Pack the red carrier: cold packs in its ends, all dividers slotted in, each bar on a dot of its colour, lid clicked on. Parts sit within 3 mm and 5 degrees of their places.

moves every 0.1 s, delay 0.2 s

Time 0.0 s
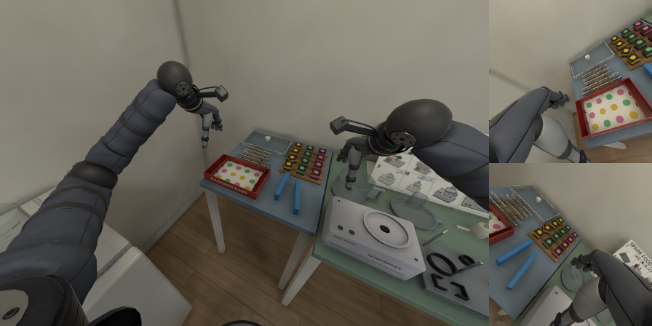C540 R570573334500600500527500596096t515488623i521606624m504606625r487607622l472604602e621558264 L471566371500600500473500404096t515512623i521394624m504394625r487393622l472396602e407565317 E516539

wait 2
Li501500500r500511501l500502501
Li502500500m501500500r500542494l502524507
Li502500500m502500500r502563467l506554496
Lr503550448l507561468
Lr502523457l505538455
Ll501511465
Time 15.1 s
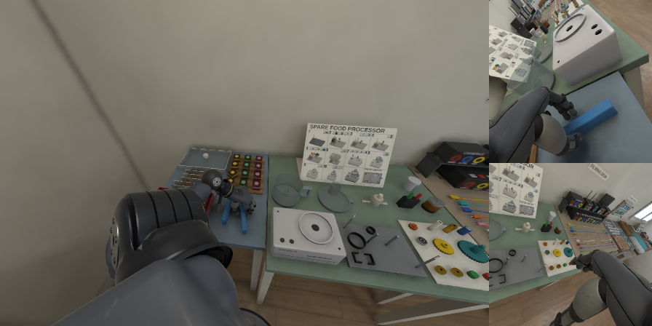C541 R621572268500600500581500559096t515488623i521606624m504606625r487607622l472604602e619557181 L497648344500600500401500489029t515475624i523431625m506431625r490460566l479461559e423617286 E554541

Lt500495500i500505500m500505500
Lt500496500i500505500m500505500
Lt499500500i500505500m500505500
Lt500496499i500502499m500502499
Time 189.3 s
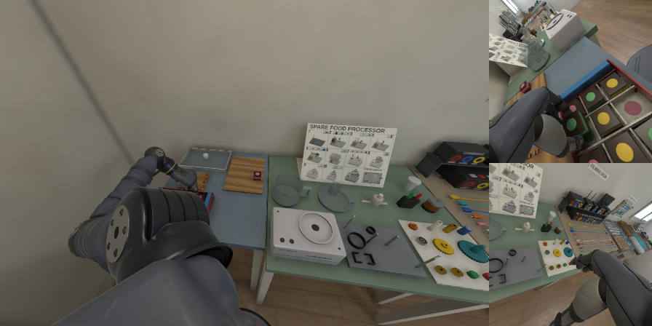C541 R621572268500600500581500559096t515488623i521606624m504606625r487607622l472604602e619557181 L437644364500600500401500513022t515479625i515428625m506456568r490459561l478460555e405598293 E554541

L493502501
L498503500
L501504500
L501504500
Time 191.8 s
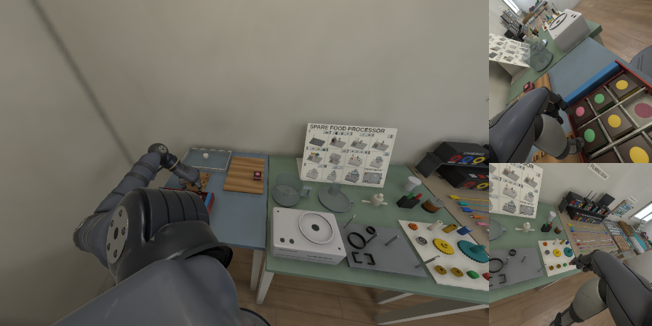C541 R621572268500600500581500559096t515488623i521606624m504606625r487607622l472604602e619557182 L442641367500600500401500512028t514483625i515423625m506457574r490460566l479461559e407597298 E554541

L544500520500499499500e514499526
L544500520
L544500519
L544500519501499500500
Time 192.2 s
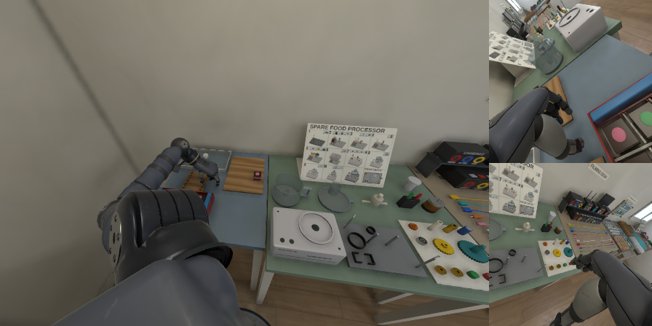C541 R621572268500600500581500559096t515488623i521606624m504606625r487607622l472604602e619557181 L463641377500600499401500511028t514483625i515423625m506457574r490460566l479461559e414598313 E554541

L545500520
L544500520
L544500520500499499500
L544500520
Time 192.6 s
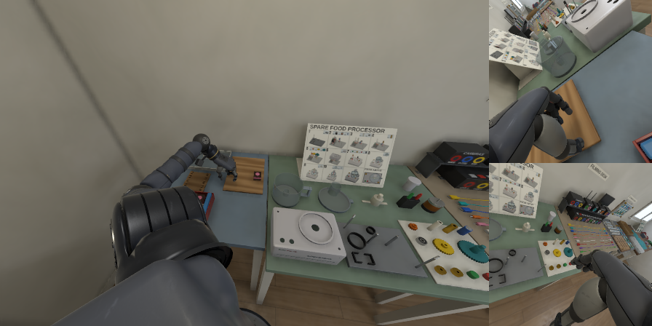C541 R621572268500600500581500559096t515488623i521606624m504606625r487607622l472604602e619557181 L481641385499600500401499510028t514483625i515423625m506457574r490460566l479461559e422597322 E554541

L544500519501499499500
L543501519
L538502516
L532503513
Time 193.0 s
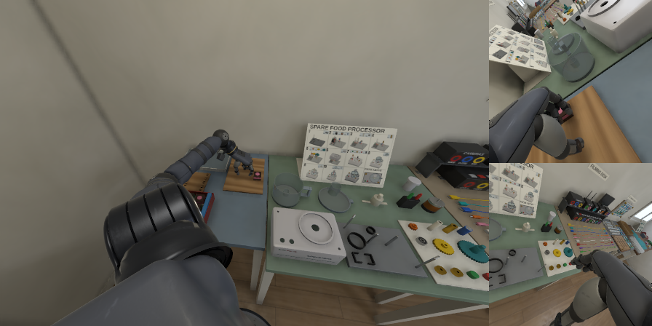C541 R621572268500600500581500559096t515488623i521606624m504606625r487607622l472604602e619557181 L500641394500600500400500509028t514483625i515423625m506457574r490460566l479461559e435596334 E554541

L521505509501499500500
L512506505
L505503502
hold
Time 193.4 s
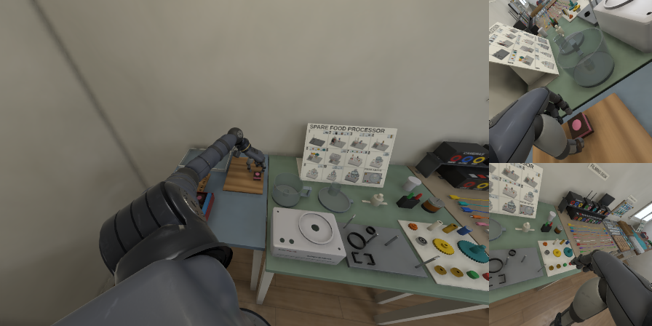C541 R621572268500600500581500559096t515488623i521606624m504606625r487607622l472604602e619557181 L514643401499600500400499508028t514483625i515423625m506457574r490460566l479461559e450597340 E554541

hold
L500507500
L500513501
L500515500
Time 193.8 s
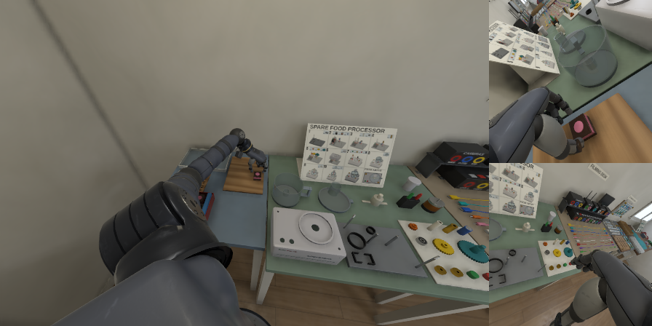C541 R621572268500600500581500559096t515488623i521606624m504606625r487607622l472604602e619557181 L515644401500600501400500508028t514483625i515423625m506457574r490460566l479461559e451597340 E554541

L500513500
L500508500
hold
hold
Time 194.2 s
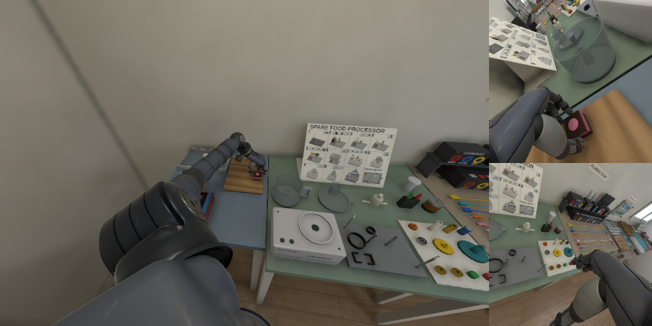C541 R621572268500600500581500559096t515488623i521606624m504606625r487607622l472604602e619557181 L515650401500600500400500508028t514483625i515423625m506457574r490460566l479461559e452599339 E554541

Lt500495500i500504500
Lt500494500i500505500
Li500505500
Lt501500500i500502500
Lt501496499i501505499m500500499r500500499
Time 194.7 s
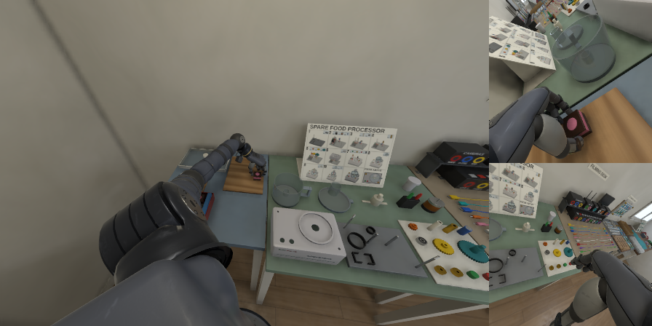C541 R621572268500600500581500559096t515488623i521606624m504606625r487607622l472604602e619557181 L515650401500600500400500508024t514480625i515426625m506457574r490460566l479461559e452599339 E554541

Lm500500497r500500498l500500498
Lt500494499r500500497
Lm500500497l500500497
Lm500500497r500499498
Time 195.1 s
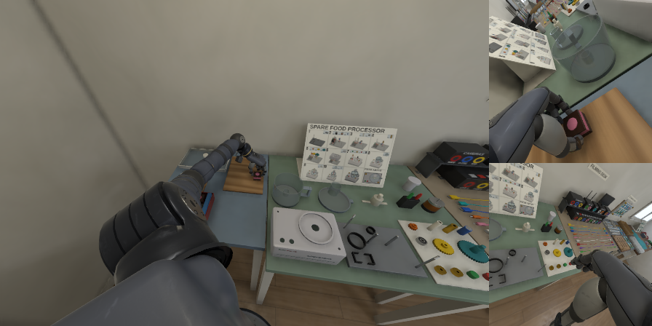C541 R621572268500600500581500559096t515488623i521606624m504606625r487607622l472604602e619557181 L515650401500600500400500508022t515479624i515428625m506457573r491460565l479461559e452599339 E554541

Lt500496499r499499498l500499498
hold
L500499499
L500494499
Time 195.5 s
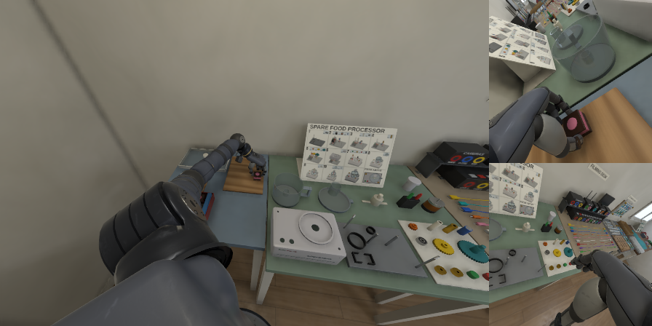C541 R621572268500600500581500559096t515488623i521606624m504606625r487607622l472604602e619557181 L515650401500600500400500508021t515478624i515428625m506457569r490459562l479460556e452599339 E554541

L498488499
L491482494
L482479487499501500500
L471483479
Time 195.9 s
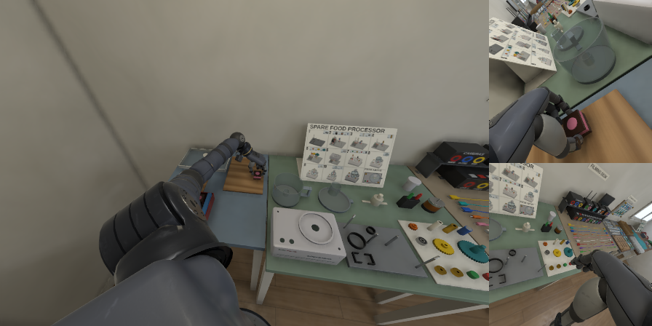C541 R621572268500600500581500559096t515488623i521606624m504606625r487607622l472604602e619557181 L515647401500600500400500508021t515478624i515428625m506457569r490459561l478460555e449598339 E554541

L462489473
L459493470
L459495469
L459496469500501500500
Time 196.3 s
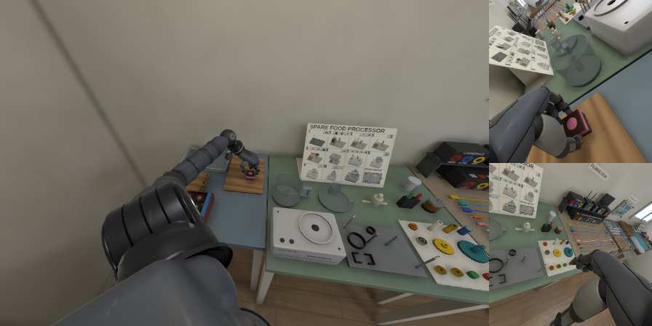C541 R621572268500600500581500559096t515488623i521606624m504606625r487607622l472604602e619557181 L503641392500600500400500509021t515478624i515428625m506457569r490459561l478460555e435597333 E554541

L459497470
L459497470
L458497469
L458497469499501500500
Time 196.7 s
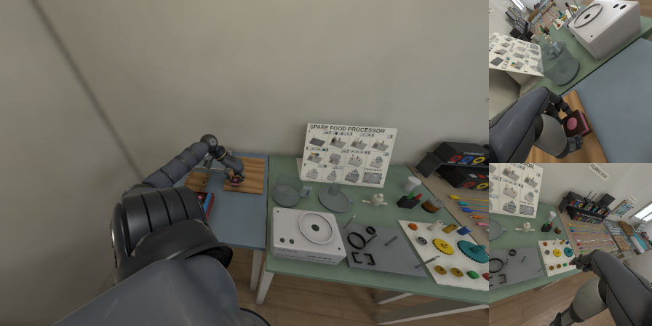C541 R621572268500600500581500559096t515488623i521606624m504606625r487607622l472604602e619557181 L483638377500600501400500510021t515478624i515428625m506457569r490459561l478460555e416597315 E554541

L458497470
L458497470
L458497470
L459497470
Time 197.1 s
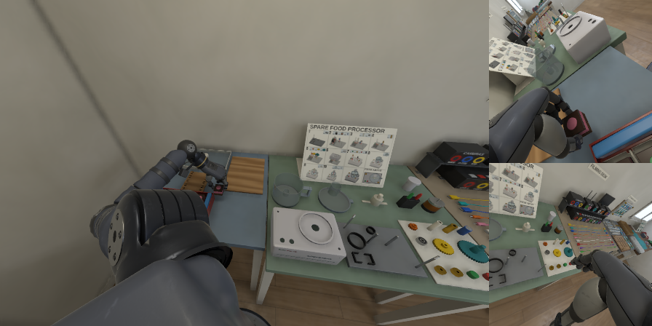C541 R621572268500600500581500559096t515488623i521606624m504606625r487607622l472604602e619557181 L465637364501600500401500511021t515478624i515428625m506457569r490459561l478460555e407598297 E554541

L459497469499501501500
L459497469
L460498471
L464502474500501500500
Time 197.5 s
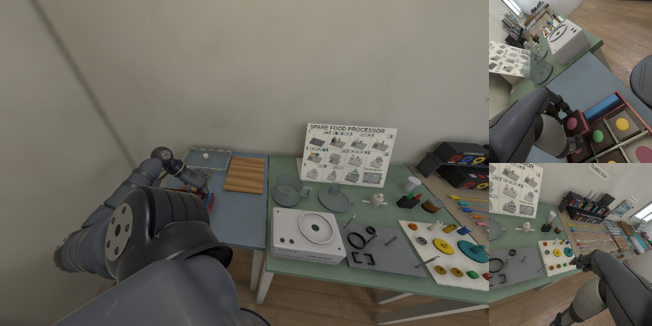C541 R621572268500600500581500559096t515488623i521606624m504606625r487607622l472604602e619557181 L449635352500600500401500511021t515478624i515428625m506457569r490459561l478460555e403597284 E554541

L471505478
L481508486
L490510493
L497507498
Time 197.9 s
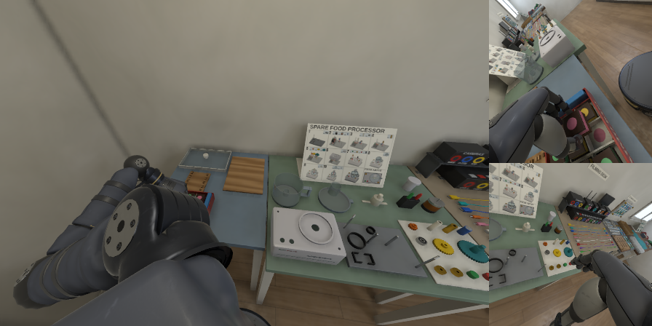C541 R621572268500600500581500559096t515488623i521606624m504606625r487607622l472604602e619557182 L433636340500600501401500512021t515478624i515428625m506457569r490459561l478460555e401594270 E554541

hold
L500500500
hold
hold
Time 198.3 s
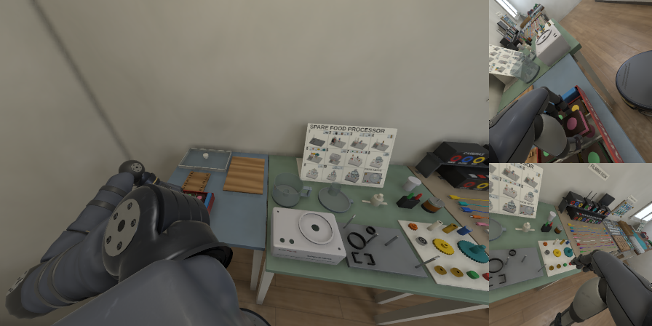C541 R621572268500600500581500559096t515488623i521606624m504606625r487607622l472604602e619557181 L430639338500600500401500512021t515478624i515428625m506457569r490459561l478460555e401595267 E554541

L501505500500499500500
L503510500
L505511499
L506509499
L505505500t501496500r500500499
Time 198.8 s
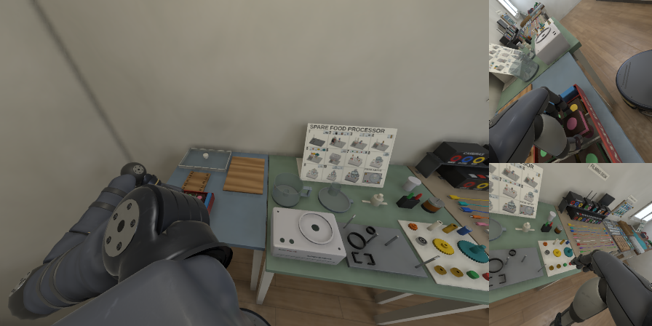C541 R621572268500600500581500559096t515488623i521606624m504606625r487607622l472604602e619557181 L431641338500600500401500511021t515478624i515428625m506457569r490459561l478460555e402596267 E554541

L503502500
L502500499
L500500499
L494500500
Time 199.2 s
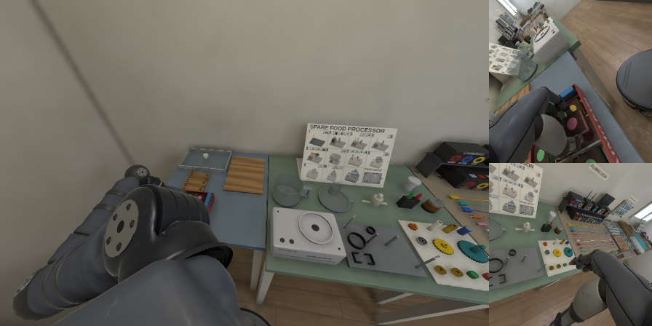C541 R621572268500600500581500559096t515488623i521606624m504606625r487607622l472604602e619557181 L433644338500600500401500511021t515478624i515428625m506457569r490459561l478460555e403597267 E554541

L490500501
L493501501
L498503501
L500505500
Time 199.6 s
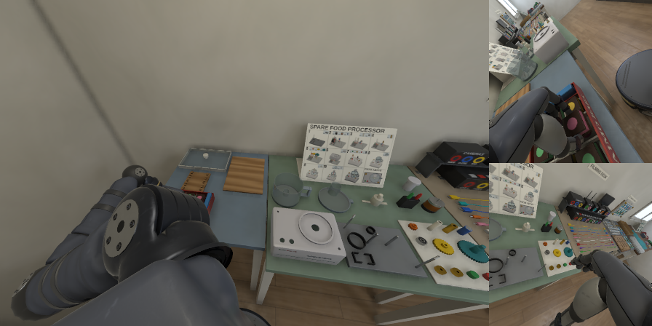C541 R621572268500600500581500559096t515488623i521606624m504606625r487607622l472604602e619557181 L430644338500600500401500511021t515478624i515428625m506457569r490459561l478460555e402596267 E554541

L500505500
hold
L500501500t500497500
Lt500499500i500501500
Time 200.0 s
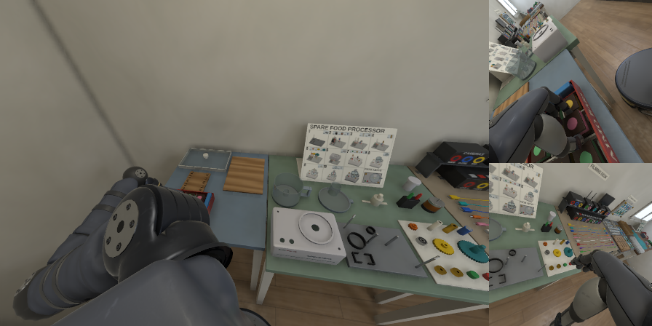C541 R621572268500600500581500559096t515488623i521606624m504606625r487607622l472604602e619557181 L430646338500600500401500511021t515478624i515428625m506457569r490459561l478460555e403597267 E554541

Lt500501500i500499500
Lt500502500i500498500
hold
Lm500500501r500500501
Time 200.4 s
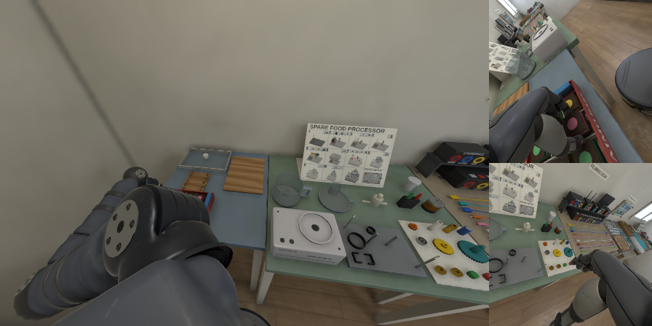C541 R621572268500600500581500559096t515488623i521606624m504606625r487607622l472604602e619557181 L430646338500600500401500511023t515480625i515426625m506457569r490459561l478460555e403597267 E554541

Lm500500502r500500502l500500501
hold
Lm500500503r500500502l500501502
Lm500500503r500500502l501501503
Lm500500503r500500502
Lr500500502
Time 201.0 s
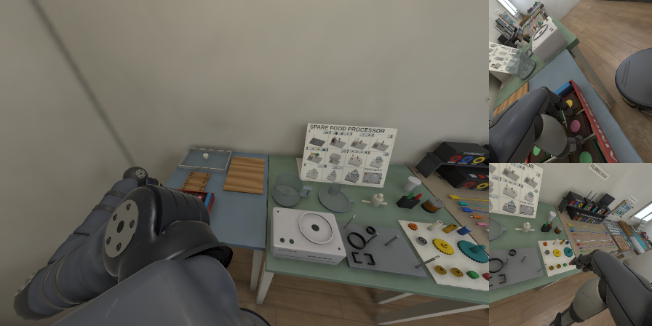C541 R621572268500600500581500559096t515488623i521606624m504606625r487607622l472604602e619557181 L430646338500600500401500511024t515480625i515426625m506457572r490459563l478460557e403597267 E554541

L500497500l500500501
L500493500500498500500r500500501
L499490502500492500500
L498489505500486500500e506509493
